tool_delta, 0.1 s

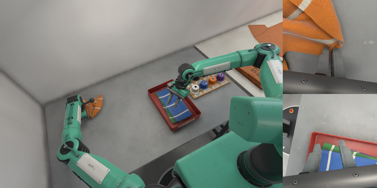R 108 762 476, -32 89 -33, -71 0 70, 34. L -466 943 509, 0 100 1, 39 1 -92, 6. Base. Camera 957, -7 80 59, 100 9 0

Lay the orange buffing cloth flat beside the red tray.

R500501500 L502502489499500500502 B500500500
